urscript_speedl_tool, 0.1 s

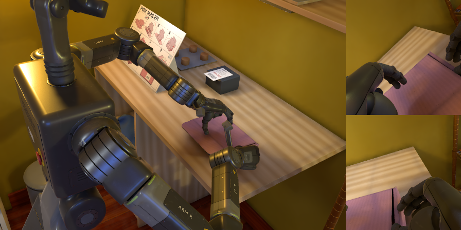R 262 815 935, -8 63 77, 99 0 11, 21, tips 16 28 125, 21 64 126, 3 64 126, -13 65 121, -28 67 110. L 191 789 1032, 19 98 7, -92 20 -34, 71, tips 15 -3 124, 24 -89 126, 7 -89 126, -10 -40 66, -21 -40 59. Base. Camera 1797, 2 58 81, 100 -4 0

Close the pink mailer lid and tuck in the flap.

speedl(in_tool([0.031, -0.003, -0.025, 0.00, 0.00, 0.00]), a=5) # right
rq_move(188) # right
set_thumb([0.000, 0.000, 0.000]) # right
set_index([0.000, 0.000, 0.000]) # right
set_middle([0.000, 0.000, 0.000]) # right
set_ring([0.000, 0.000, 0.000]) # right
set_little([0.000, 0.000, 0.000]) # right
speedl(in_tool([0.000, 0.000, 0.000, 0.00, 0.00, 0.00]), a=5) # left
rq_move(72) # left
set_thumb([0.000, 0.000, 0.000]) # left
set_index([0.000, 0.000, 0.000]) # left
set_middle([0.000, 0.000, 0.000]) # left
set_ring([0.000, 0.000, 0.000]) # left
set_little([0.000, 0.000, 0.000]) # left
set_base([0.000, 0.000, 0.00])
